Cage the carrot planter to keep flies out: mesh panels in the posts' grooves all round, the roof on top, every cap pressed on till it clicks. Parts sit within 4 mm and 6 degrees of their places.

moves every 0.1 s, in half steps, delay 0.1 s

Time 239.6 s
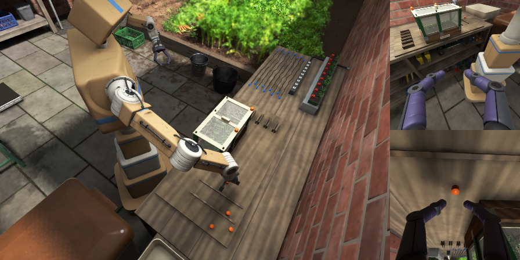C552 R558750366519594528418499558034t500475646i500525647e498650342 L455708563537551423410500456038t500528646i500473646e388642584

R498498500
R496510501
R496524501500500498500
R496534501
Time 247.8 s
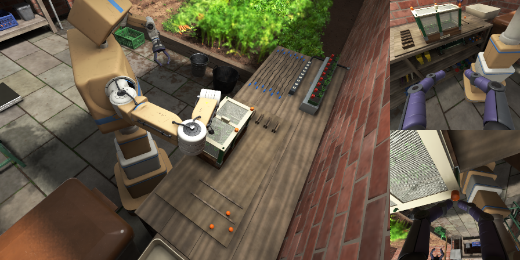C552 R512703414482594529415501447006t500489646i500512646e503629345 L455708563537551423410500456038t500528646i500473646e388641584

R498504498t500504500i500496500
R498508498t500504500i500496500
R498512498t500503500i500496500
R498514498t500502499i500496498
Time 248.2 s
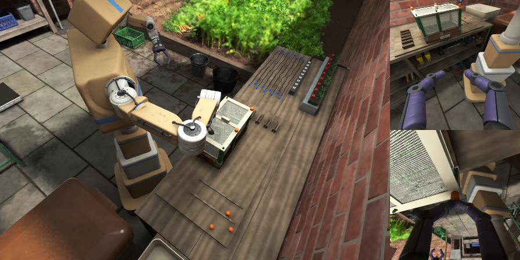C552 R512705414482594529416500447000t500493646i500508647e503630346 L455708563537551423410500456038t500528646i500473646e387641584

R497520496t500505497i500492496
R499524496
R499524496t500505498
R497520496
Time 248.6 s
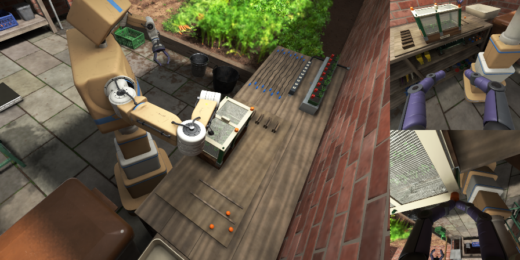C552 R512705415483594530416501447000t500493645i500509645e503630346 L455708563537551423410500456038t500528646i500473646e388641584

R497510494
R497496494i500491498
R497486496t500502499i500494498
R496478499t500496500i500501500
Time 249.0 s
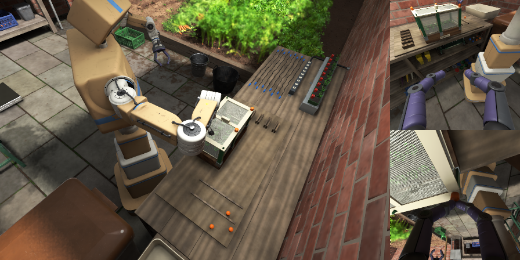C552 R512705414482594529415500447000t500494645i500507645e503630346 L455708563537551423410500456038t500528646i500473646e388641584

R496480499t500490501i500508501
Rt500491501i500509501
R498496498
hold
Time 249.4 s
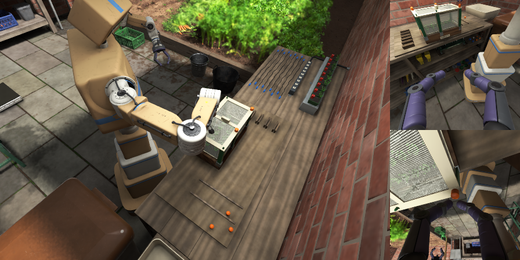C552 R512702414482594529415501447010t500486646i500512646e503629345 L455708563537551423410500456038t500528646i500473646e387641584

Rt500499500
hold
R497498496
hold
hold
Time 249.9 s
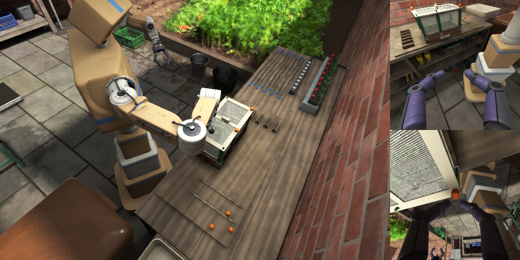C552 R512702414482594529415501447016t500484646i500516646e503629345 L455708563537551423410500456038t500528646i500473646e387641584

hold
R498484498t500491500i500509500e501484504
R498472492e497478496
R502478469504502497500e481490473
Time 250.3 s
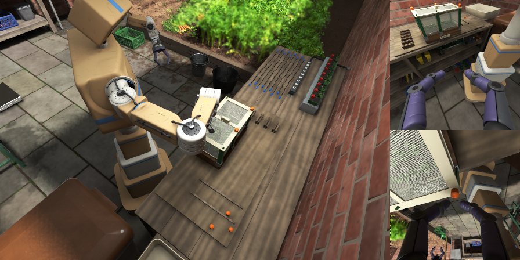C552 R512699414482594529415501447028t500477646i500521646e503626345 L455708563537551423410500456038t500528646i500473646e387641584

R509496439507502497500e462502450
R515518408509504494500
R519534388508506490500
R519546378506506489500
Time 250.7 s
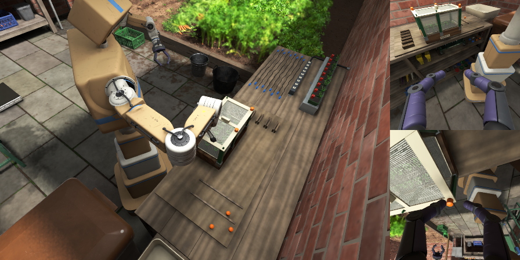C552 R515702397488593535414508449034t500475646i500525646e491629331 L455708563537551423410500456038t500528646i500473646e387641584

R520548380502506487500
R520550380495508485500
R520552380489508484500
R518554382484508483500
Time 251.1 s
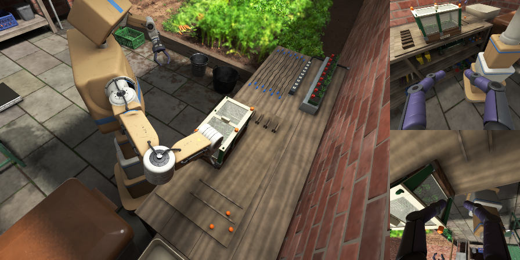C552 R520712374497594535413515453034t500475646i500525646e479633322 L455708563537551423410500456038t500528646i500473646e388641584

R519552386481506483500
R520554384475506485500
R519554388471504485500
R520556390467502486500
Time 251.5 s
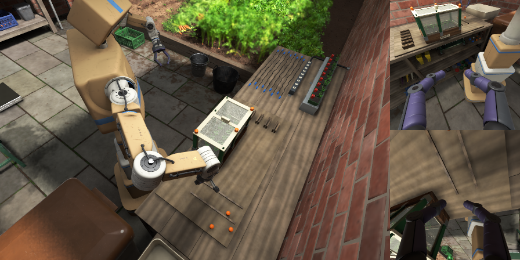C552 R524724349508597521412517455034t500475646i500525646e472634319 L455708563537551423410500456038t500528646i500473646e388641584

R520558392463500487500
R522560392459498490500
R521560398458498492500
R518560405458496494500
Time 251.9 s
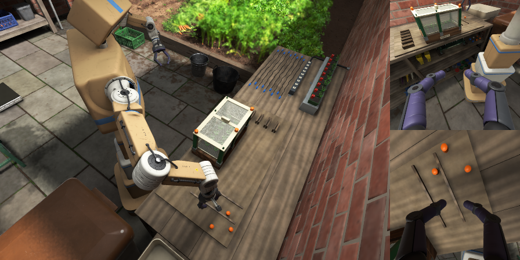C552 R529739322516598491414509450034t500475646i500525646e476636321 L455708563537551423410500456038t500528646i500473646e388641584

R517558419462494495500
R512546445473496497500
R505530475485498497500
R502514491
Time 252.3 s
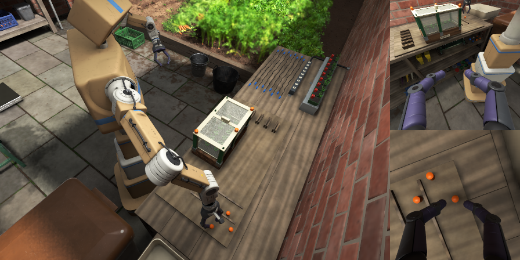C552 R532749309518594472416501446034t500475646i500525646e483640325 L455708563537551423410500456038t500528646i500473646e388641584

R500502500498500498500
hold
hold
hold
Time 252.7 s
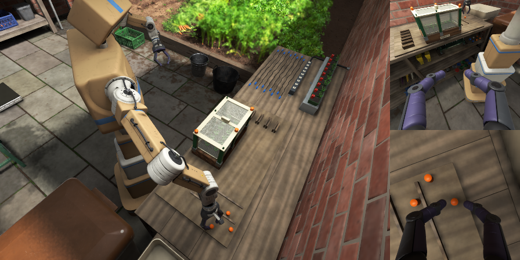C552 R532750309519594471416500446034t500475646i500525646e484641326 L455708563537551423410500456038t500528646i500473646e388641584

hold
R498498502
hold
R498496502
hold
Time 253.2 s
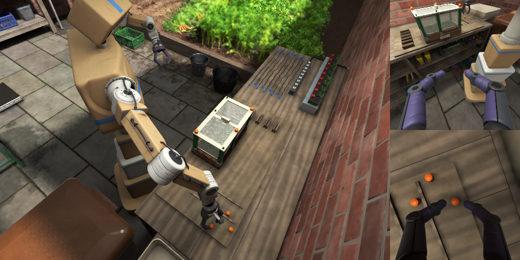C552 R532750309519594471416500446034t500475646i500525646e484641326 L455708563537551423410500456038t500528646i500473646e388641584

hold
hold
R498512500
R496526501
R496536503498500502500
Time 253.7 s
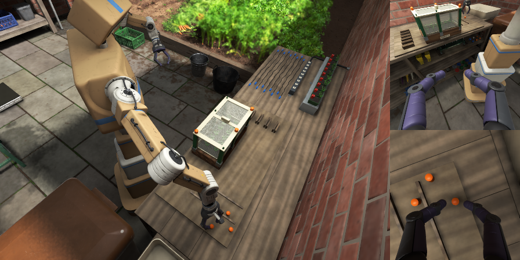C552 R532752309519594471416501446034t500475646i500525646e485642327 L455708563537551423410500456038t500528646i500473646e388641584

R496538501t500506500i500494500
R498532500t500502500i500498500
R496524501t500506499i500491498
R496512501t500505500i500495500
